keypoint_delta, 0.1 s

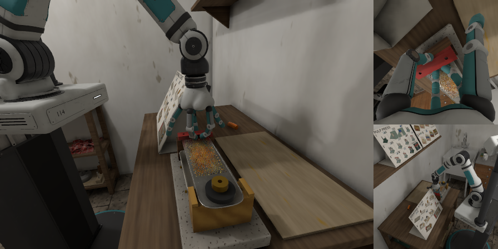R 21 240 482, 0 100 2, 18 2 -98, 26, tips 0 -21 146, 95 -31 143, 11 17 145, -12 17 145, -89 -29 145. Base. Camera 361, -2 40 92, 100 6 0

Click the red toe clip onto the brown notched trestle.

R499509500502500486497500515t500527483i505498497m489480486r512479486l500500500 B500500500
